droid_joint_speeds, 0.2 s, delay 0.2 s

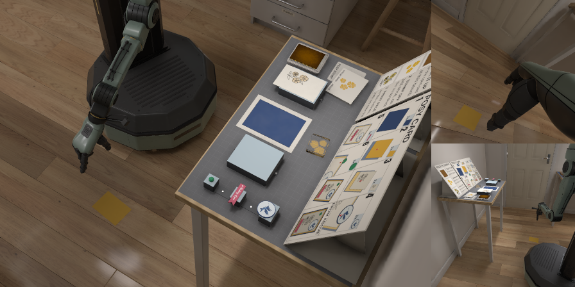R joints 54 4 81 -16 -50 27, 366 -435 409, 0 0 -100, 27 -96 0, 73, tips 20 -7 149, 20 118 151, 8 52 90, -13 48 80. Torso joints 398. Base. Camera 1452 -676 2079, -45 32 -84, 57 82 1

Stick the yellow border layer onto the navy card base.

[0.00, 0.01, -0.08, -0.02, 0.07, 0.03, 0.36, 0.000, 0.000, 0.000, 0.000, 0.000, 0.000, 0.000, 0.000, 0.000, 0.000, 0.000, 0.000, -0.090, 0.000, 0.000, 0.00]
